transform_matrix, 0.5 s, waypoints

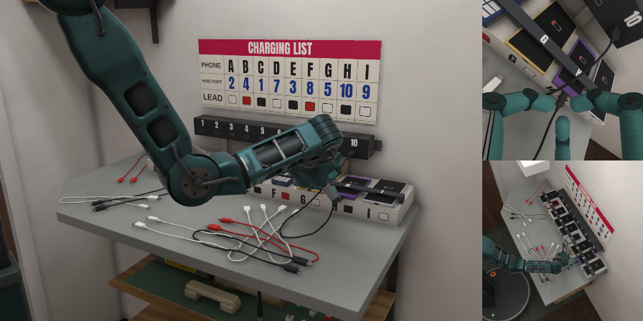R 615 -1 88, 74 16 -66, 42 -87 27, 22, tips 0 -20 136, 16 10 136, -17 10 137. Base. Camera -127 -645 491, 57 76 -33, 79 -61 -3
matrix: 0.529 0.423 0.735 0.615 0.476 -0.866 0.156 -0.001 0.703 0.267 -0.659 0.088; gripper: 0.022; thumb: 0.000 -0.020 0.136; index: 0.016 0.010 0.136; middle: -0.017 0.010 0.137
base: 0.000 0.000 0.000

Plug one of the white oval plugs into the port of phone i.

matrix: 0.765 -0.087 0.638 0.575 -0.138 -0.990 0.031 0.030 0.629 -0.112 -0.770 0.088; gripper: 0.023
